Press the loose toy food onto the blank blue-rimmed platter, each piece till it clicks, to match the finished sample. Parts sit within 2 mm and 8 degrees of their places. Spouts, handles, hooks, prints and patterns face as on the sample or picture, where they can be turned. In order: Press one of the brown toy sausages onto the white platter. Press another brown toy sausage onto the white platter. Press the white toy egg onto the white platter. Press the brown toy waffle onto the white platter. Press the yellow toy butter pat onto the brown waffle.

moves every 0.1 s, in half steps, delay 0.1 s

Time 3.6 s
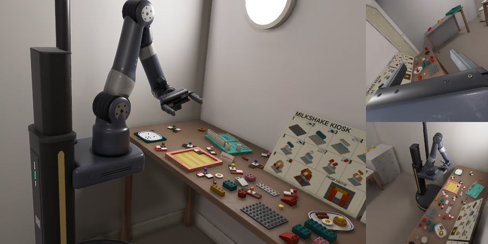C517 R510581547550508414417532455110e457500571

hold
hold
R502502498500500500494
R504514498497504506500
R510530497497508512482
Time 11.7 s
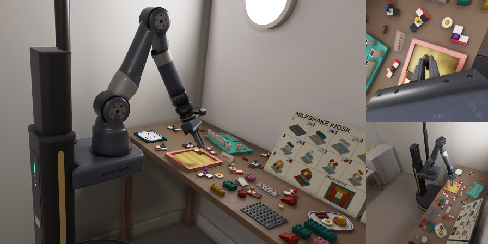C517 R529633586549587491470507405011e473505572

R486496561498448500500
R482496560500448500500
R476496558500448500500
R472498555498448502500
R468500553496448502500
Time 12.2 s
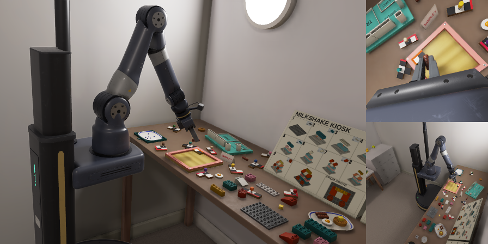C517 R524632603548587514520505402011e470504574

R466500553498448502500
R461500550498448502500
R457500550498446500500
R451500549498444500500
R449502545498444500500
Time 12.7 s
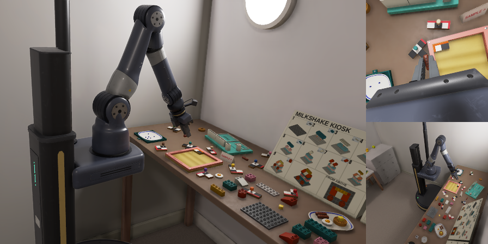C517 R511633619533588535570502429011e467504575

R445502543498444500500
R443502542500444498500
R440504540500442498500
R438504540498442500500
R438504540498444500500
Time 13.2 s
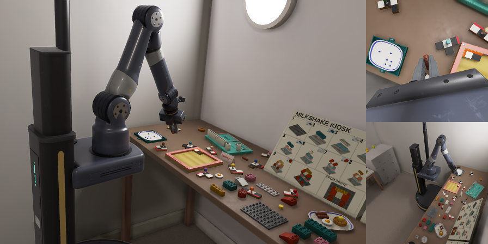C517 R497634629514588546595500470011e466504578

R438506538500444500500
R438506540500442500500
R436508540498442500500
R435510542498444500500
R437512544500446500500
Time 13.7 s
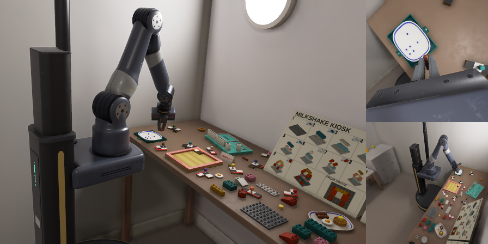C517 R477636641487589544596500530011e465507586

R447516545500452498500
R455518542500460498500
R468520533500476500500
R479522524500488502500
R489522511
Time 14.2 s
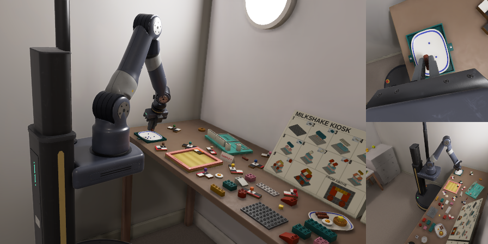C517 R466641651475589538582499557011e464512596

R496518502
R500510498498500500500
hold
hold
hold
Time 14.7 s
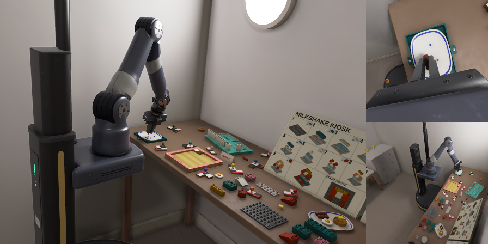C517 R466644652474589536581500558011e465515600

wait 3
R502498496
hold
R500498498
hold
R498502496502502500500
R495510491
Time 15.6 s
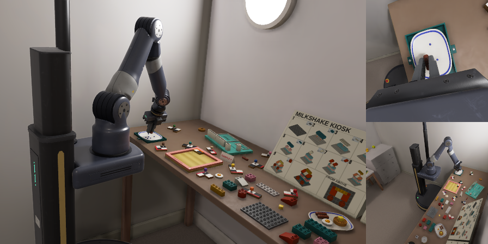C517 R466644652474589537581500558011e465515599

R495514489500502500500
R499514494
R500510498
R500510498
R500510498
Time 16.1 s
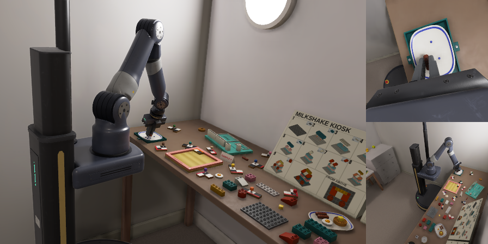C517 R465648651474589537582500557011e466517601

R500508498
R500506498
R498508498
R498510498
R500510498
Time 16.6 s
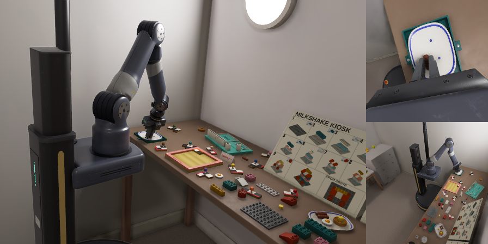C517 R465650650474589537582500557011e467518603

R500510498
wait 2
R500504498
R500500498500500498510
R500500498500500498506
R498500498
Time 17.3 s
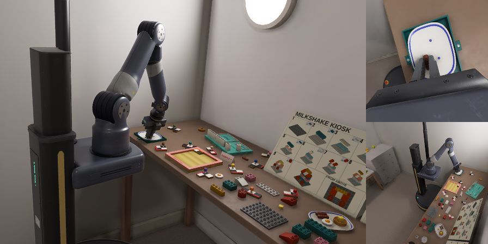C517 R465650650474589538582500557016e467519603

hold
hold
hold
R502482500
R506464499502502498507
R531450487504512498500
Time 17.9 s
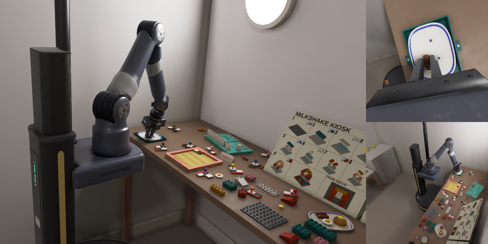C517 R465649650475589537582500557017e467517602

R563446476504524496514
R592452467502536496500
R609464461500546498511
R615474458500550500500
R615480458498550500510
